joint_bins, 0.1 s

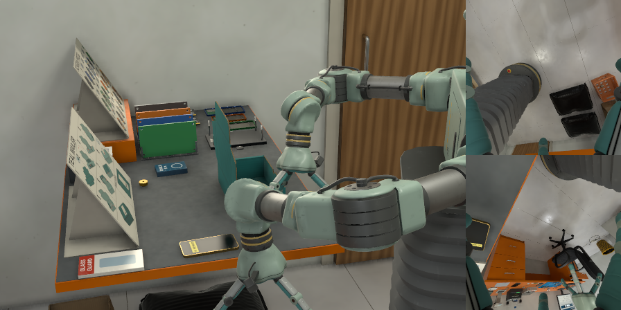R joints 82 28 -84 111 -119 87 119, 448 -1 152, 2 37 -93, -47 82 32, 142, tips 0 -108 127, 96 55 128, -96 55 129. L joints 101 53 -116 101 -115 100 44, 448 350 108, -16 10 -98, 87 49 -10, 142, tips 0 109 127, 96 -55 129, -95 -55 129. Torso joints 418. Base. Camera 289 1328 887, 20 -89 -40, -98 -21 -3

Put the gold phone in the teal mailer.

128 128 128 128 128 128 128 255 128 128 128 128 128 128 128 128 128 128 128 128 128 128 128 128 255 128 128 128 128 128 128 128 128 128 128 140 143 116
